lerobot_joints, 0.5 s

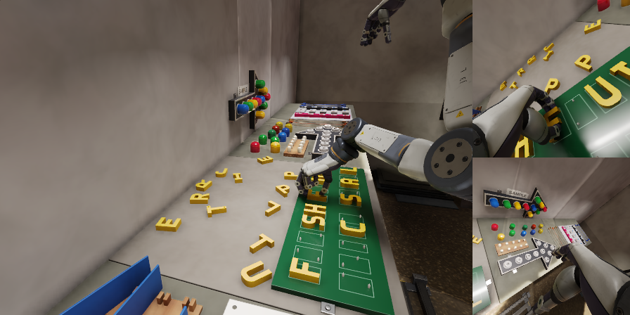R joints 99 10 -76 100 -117 102 -96, 515 57 461, 0 0 -100, 100 0 0, 96, tips 15 -12 123, 21 106 124, 4 106 125, -13 107 122, -28 104 102. L joints -35 25 2 123 -14 -72 73, 301 386 27, 2 -1 -100, -58 -81 -1, 28, tips 15 -25 124, 24 -68 125, 6 -68 124, -10 -43 56, -22 -42 51. Torso joints 882. Base. Camera -345 784 413, 91 -22 -34, -25 -97 -3
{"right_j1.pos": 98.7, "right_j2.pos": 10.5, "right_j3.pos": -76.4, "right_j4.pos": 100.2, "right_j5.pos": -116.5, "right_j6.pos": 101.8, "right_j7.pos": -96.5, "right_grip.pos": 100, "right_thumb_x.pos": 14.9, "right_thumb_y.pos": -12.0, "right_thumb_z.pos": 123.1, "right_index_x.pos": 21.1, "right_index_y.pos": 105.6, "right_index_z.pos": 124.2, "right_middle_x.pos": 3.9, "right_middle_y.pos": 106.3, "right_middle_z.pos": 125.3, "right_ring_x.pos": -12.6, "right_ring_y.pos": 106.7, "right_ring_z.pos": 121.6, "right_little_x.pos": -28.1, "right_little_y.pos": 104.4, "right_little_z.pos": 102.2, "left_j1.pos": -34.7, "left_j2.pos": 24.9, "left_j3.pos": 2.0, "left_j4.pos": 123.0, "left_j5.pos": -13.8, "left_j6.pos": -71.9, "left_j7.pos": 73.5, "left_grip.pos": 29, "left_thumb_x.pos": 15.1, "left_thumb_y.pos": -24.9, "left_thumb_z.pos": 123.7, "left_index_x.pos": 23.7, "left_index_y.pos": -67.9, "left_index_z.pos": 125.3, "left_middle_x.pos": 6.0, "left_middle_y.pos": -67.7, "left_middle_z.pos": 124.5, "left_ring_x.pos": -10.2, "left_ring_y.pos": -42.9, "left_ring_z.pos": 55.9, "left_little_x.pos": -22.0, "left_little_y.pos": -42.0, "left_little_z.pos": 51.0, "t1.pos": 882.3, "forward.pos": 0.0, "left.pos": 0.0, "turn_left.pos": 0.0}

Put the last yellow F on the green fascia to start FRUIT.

{"right_j1.pos": 98.8, "right_j2.pos": 10.4, "right_j3.pos": -76.3, "right_j4.pos": 100.1, "right_j5.pos": -116.4, "right_j6.pos": 101.8, "right_j7.pos": -96.5, "right_grip.pos": 100, "right_thumb_x.pos": 14.9, "right_thumb_y.pos": -12.0, "right_thumb_z.pos": 123.1, "right_index_x.pos": 21.1, "right_index_y.pos": 105.6, "right_index_z.pos": 124.3, "right_middle_x.pos": 3.9, "right_middle_y.pos": 106.3, "right_middle_z.pos": 125.3, "right_ring_x.pos": -12.6, "right_ring_y.pos": 106.7, "right_ring_z.pos": 121.6, "right_little_x.pos": -28.1, "right_little_y.pos": 104.4, "right_little_z.pos": 102.2, "left_j1.pos": -34.8, "left_j2.pos": 25.0, "left_j3.pos": 2.2, "left_j4.pos": 123.4, "left_j5.pos": -13.3, "left_j6.pos": -72.4, "left_j7.pos": 73.2, "left_grip.pos": 38, "left_thumb_x.pos": 15.2, "left_thumb_y.pos": -21.0, "left_thumb_z.pos": 124.2, "left_index_x.pos": 23.9, "left_index_y.pos": -72.3, "left_index_z.pos": 125.5, "left_middle_x.pos": 6.2, "left_middle_y.pos": -71.6, "left_middle_z.pos": 124.8, "left_ring_x.pos": -10.6, "left_ring_y.pos": -42.5, "left_ring_z.pos": 55.5, "left_little_x.pos": -21.6, "left_little_y.pos": -42.0, "left_little_z.pos": 51.0, "t1.pos": 881.9, "forward.pos": 0.0, "left.pos": 0.0, "turn_left.pos": 0.0}
